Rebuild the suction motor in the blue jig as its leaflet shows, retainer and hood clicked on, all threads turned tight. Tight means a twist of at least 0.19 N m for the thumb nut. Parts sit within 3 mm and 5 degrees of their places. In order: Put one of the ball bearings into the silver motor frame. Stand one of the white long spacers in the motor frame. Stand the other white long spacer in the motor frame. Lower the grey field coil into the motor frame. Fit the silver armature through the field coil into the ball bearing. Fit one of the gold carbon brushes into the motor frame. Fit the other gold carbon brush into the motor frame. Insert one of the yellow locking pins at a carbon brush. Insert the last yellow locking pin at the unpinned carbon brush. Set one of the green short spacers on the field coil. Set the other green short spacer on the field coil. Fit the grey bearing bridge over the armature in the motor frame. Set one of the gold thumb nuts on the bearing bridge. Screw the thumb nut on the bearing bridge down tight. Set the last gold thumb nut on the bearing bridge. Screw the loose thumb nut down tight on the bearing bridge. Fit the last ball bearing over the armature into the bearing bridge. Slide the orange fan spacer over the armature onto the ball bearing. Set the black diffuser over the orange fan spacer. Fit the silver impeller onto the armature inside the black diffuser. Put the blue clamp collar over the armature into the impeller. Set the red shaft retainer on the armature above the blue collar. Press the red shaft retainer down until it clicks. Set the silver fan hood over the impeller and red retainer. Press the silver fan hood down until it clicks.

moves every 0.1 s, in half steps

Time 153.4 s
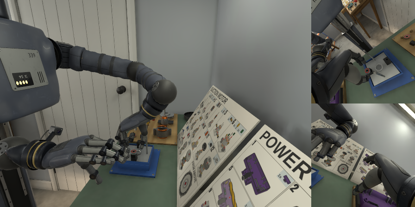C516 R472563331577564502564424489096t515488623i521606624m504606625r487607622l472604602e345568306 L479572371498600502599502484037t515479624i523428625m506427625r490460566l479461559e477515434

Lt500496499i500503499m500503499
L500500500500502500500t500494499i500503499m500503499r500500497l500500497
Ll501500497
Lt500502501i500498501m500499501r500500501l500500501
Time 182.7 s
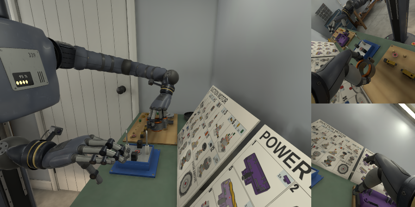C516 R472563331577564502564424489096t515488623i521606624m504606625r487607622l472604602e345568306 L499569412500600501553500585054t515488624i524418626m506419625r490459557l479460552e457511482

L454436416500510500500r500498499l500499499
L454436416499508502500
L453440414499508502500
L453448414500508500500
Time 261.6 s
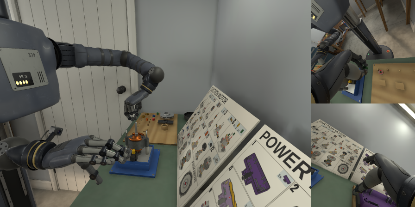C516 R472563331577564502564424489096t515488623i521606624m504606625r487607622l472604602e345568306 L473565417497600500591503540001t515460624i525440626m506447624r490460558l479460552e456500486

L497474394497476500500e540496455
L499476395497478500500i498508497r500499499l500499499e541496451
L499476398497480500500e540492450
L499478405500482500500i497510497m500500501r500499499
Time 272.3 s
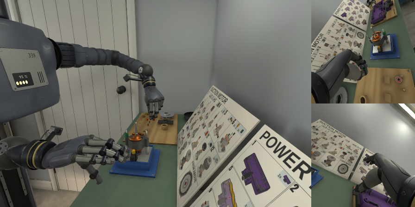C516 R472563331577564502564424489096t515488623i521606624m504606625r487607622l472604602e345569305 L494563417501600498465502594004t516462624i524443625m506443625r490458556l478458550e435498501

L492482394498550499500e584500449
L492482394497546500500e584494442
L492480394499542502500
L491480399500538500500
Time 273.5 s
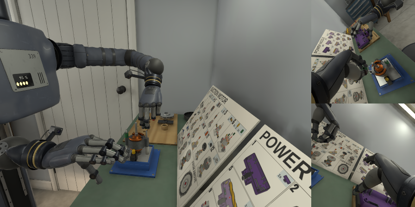C516 R472563331577564502564424489096t515488623i521606624m504606625r487607622l472604602e346569305 L490557379499600497514503599004t515462624i524443625m506443625r489457556l478458550e464499476

L500508503
L499514504e499498502
L498516506
L499510504
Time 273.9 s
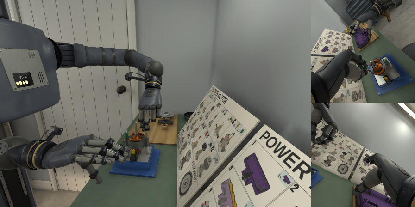C516 R472562331577564502564424489096t515488623i521606624m504606625r487607622l472604602e346569305 L490559380499600497514503599004t515462624i524443625m506443625r489457556l478458550e464499476

L500510500
L501508498
L500506500
hold
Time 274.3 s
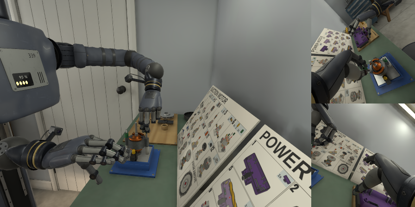C516 R472563331577564502564424489096t515488623i521606624m504606625r487607622l472604602e346569305 L490561380499600497514503599004t515462624i524444625m506443625r489457556l478458550e464500476

hold
hold
L500518500
L500534500
L498534499
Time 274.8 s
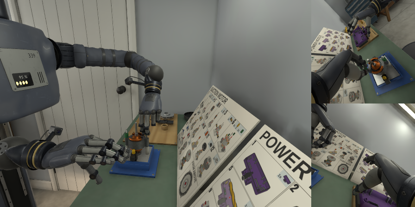C516 R472563331577564502564424489096t515488623i521606624m504606625r487607622l472604602e346569305 L490564380499600497514504599004t515462624i524444625m506443625r489457556l478458550e464502476

L500522500
L500512500
hold
hold
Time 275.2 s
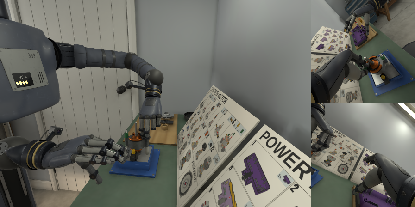C516 R472562331577564502564424489096t515488623i521606624m504606625r487607622l472604602e346569305 L490567380499600496514504599004t515462624i524444625m506443625r489457556l478458550e464503475

hold
Lt500494498i499503499m500503499
L500500500500498500500t500501500i500501500m500501500
Lt500501500i500498500m500498500
L500498500t500502500i500497500m500497500
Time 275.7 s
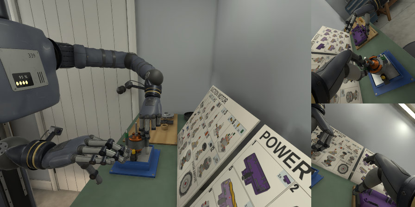C516 R472563331577564502564424489096t515488623i521606624m504606625r487607622l472604602e346569305 L490567380500600496513504599007t515464625i524442625m506441625r489457556l478458550e464503475

L500478500t500503500i500496500m500496500
L500456503500502500500t500509500i500492500m500492500r500501502l500501501
L505446522t500511500i500491500m500491500r500500504l501502505
L513454548r500501504l501501504e477474533
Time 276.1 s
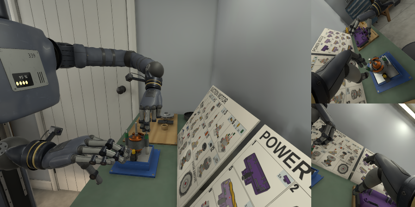C516 R472563331577564502564424489096t515488623i521606624m504606625r487607622l472604602e346569305 L491558383500600497513503599025t515473625i524433625m506433625r490457559l478460553e463500477

L520478577502500501500i500496500r501503504l501502504
L526504597r500502504l500501504
L526524602r500501504l500501504
L526532602501500498500r500500504l500499503
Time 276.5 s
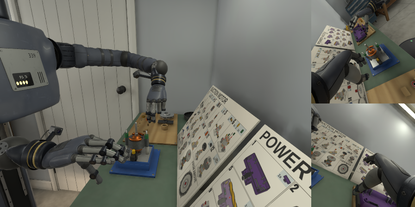C516 R472563331577564502564424489096t515488623i521606624m504606625r487607622l472604602e346569305 L496560403499600497513503599030t515476624i524431625m506431625r490460564l478461558e455500487

L526534602503500500500r500500502l501500502e464506533
Re500500503 L526534599503500500500r500500502
L526532599r500500501
L526534602503500500500
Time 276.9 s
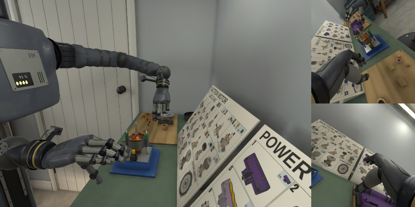C516 R472562331577564502564424489096t515488623i521606624m504606625r487607622l472604602e345569306 L502567425500600498514502599030t515476624i524431625m506431625r490460566l479461560e447502493

L526534602
L528534601
L526534599503500500500
L526534599
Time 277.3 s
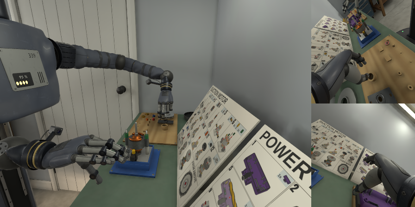C516 R472563331577564502564424489096t515488623i521606624m504606625r487607622l472604602e345569306 L508574447500600499514501599030t515476624i524431625m506431625r490460566l479461560e444505495

L526534597e504508495
L525532591e510508490
L520524572e514508488
L513518551
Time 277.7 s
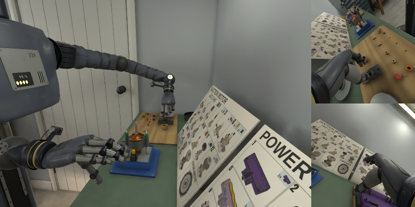C516 R472562331577564502564424489096t515488623i521606624m504606625r487607622l472604602e345568306 L512580464500600499514501599030t515476624i524431625m506431625r490460566l479461560e446507494

L507508526503500500500
hold
hold
hold
